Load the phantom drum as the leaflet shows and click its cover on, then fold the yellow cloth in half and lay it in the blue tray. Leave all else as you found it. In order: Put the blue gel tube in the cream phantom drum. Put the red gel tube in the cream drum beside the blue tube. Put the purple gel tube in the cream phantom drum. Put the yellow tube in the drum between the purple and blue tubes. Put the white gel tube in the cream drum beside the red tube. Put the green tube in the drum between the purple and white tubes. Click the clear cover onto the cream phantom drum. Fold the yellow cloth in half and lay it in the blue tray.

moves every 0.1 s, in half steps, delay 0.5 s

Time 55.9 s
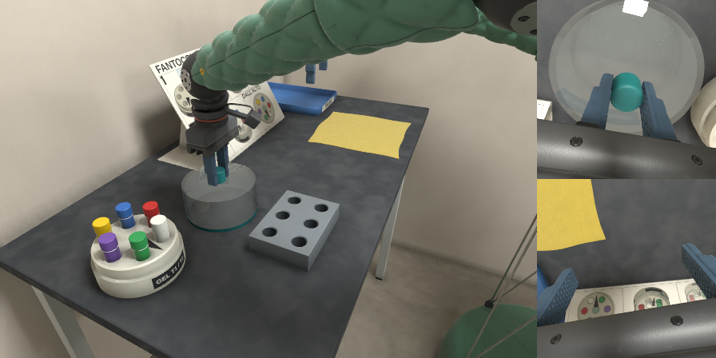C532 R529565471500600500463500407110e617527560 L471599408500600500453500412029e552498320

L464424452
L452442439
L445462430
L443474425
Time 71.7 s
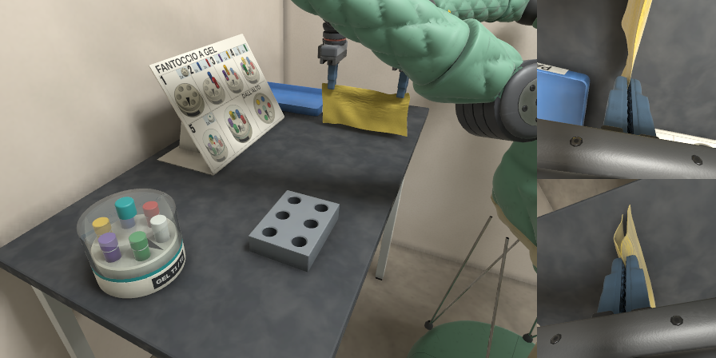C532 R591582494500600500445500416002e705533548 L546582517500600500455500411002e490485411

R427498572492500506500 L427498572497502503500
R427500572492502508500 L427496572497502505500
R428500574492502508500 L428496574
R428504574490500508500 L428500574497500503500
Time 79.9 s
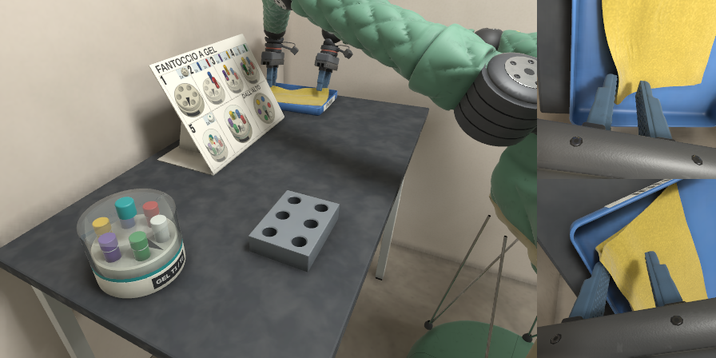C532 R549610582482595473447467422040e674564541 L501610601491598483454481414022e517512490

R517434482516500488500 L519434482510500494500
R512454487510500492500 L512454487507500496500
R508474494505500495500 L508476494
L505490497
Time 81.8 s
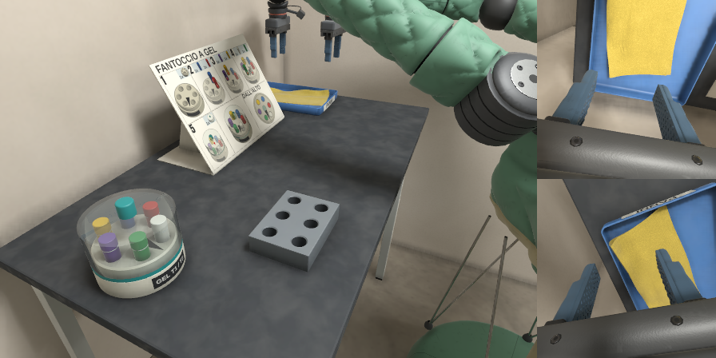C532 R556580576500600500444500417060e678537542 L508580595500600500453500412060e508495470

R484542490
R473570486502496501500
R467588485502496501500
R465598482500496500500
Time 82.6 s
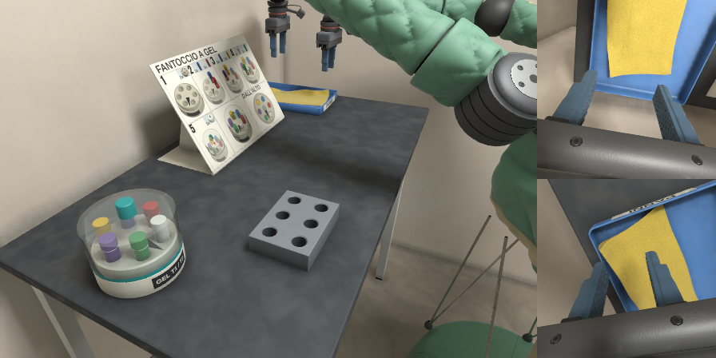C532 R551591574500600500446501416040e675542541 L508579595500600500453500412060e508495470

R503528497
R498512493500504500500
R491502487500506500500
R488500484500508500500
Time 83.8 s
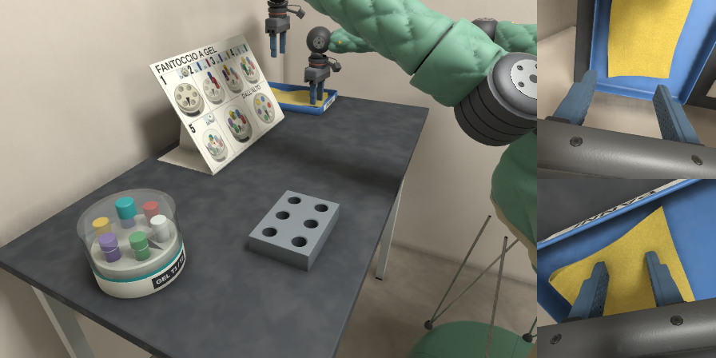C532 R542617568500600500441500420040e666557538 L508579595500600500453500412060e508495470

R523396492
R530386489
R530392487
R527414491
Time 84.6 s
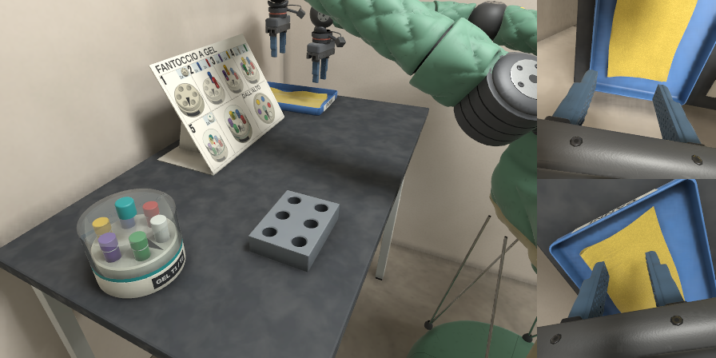C532 R545590564499600500437500422040e670542539 L508579595500600500453500412060e508495470

hold
hold
hold
hold
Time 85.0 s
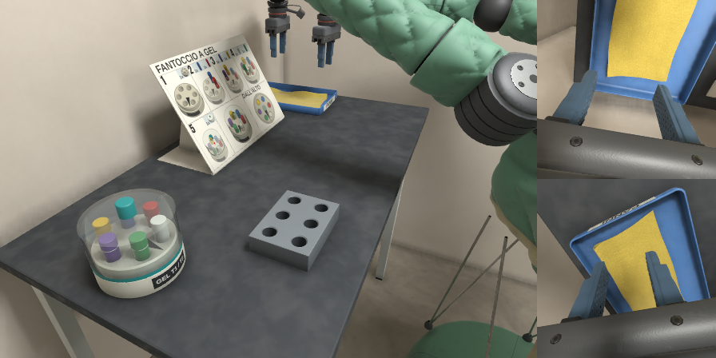C532 R547582563500600500437500422040e673538540 L508579595500600500453500412060e508495470

hold
hold
hold
hold
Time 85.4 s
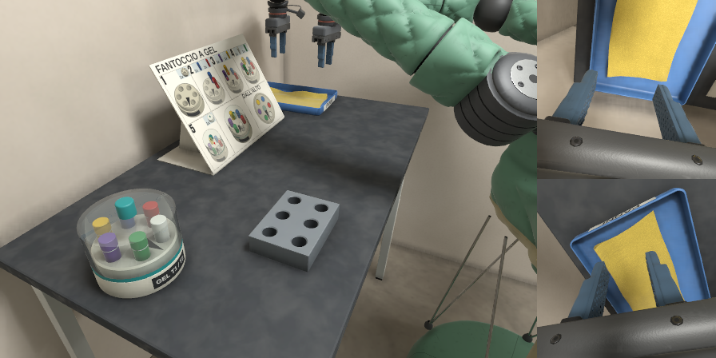C532 R548582563500600500437500422040e673538540 L508579595500600500453500412060e508495470

hold
hold
hold
hold
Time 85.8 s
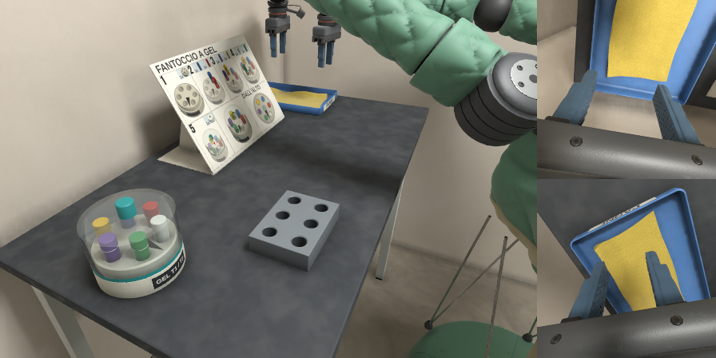C532 R548582563500600500437500422040e673538540 L508579595500600500453500412060e508495470

done
